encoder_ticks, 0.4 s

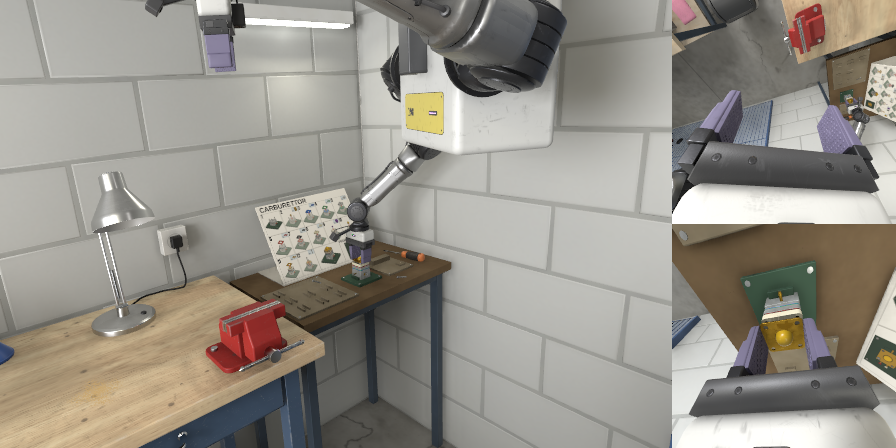R joints -44 49 10 79 62 -47 -50, 101 -627 73, 1 0 -100, 49 -87 1, 46. L joints 112 13 -86 94 113 -97 84, 448 -30 691, 0 0 -100, 0 -100 0, 94. Torso joints 674. Base. Camera 385 841 618, -13 -95 -27, -99 16 -6
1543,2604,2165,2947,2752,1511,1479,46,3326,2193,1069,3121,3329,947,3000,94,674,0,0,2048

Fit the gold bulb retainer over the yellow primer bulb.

1548,2604,2163,2942,2753,1510,1477,38,3326,2193,1069,3121,3329,946,3000,94,674,0,0,2048
